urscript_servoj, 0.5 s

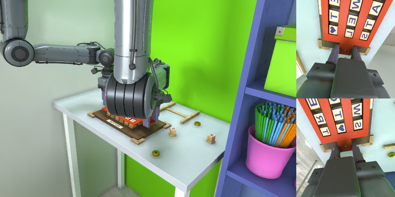R joints -14 9 -24 103 -26 -87 -36, 291 -105 50, 0 -1 -100, 100 -6 0, 40. L joints -13 6 -11 101 -53 -86 -28, 305 145 49, 0 0 -100, -100 5 0, 40. Torso joints 621. Base. Camera -340 -587 495, 72 57 -40, 63 -77 4
servoj([-0.2438, 0.1505, -0.4220, 1.8009, -0.4468, -1.5104, -0.6218]) # right
rq_move(147) # right
servoj([-0.2204, 0.1019, -0.1988, 1.7633, -0.9188, -1.4975, -0.4914]) # left
rq_move(147) # left
set_torso([0.621])
set_base([0.000, 0.000, 0.0000])

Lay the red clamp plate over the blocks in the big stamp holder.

servoj([-0.2366, 0.1588, -0.4291, 1.7675, -0.4420, -1.4711, -0.6187]) # right
rq_move(255) # right
servoj([-0.1999, 0.1466, -0.2512, 1.7271, -0.8843, -1.4527, -0.4678]) # left
rq_move(255) # left
set_base([0.000, 0.000, 0.0003])
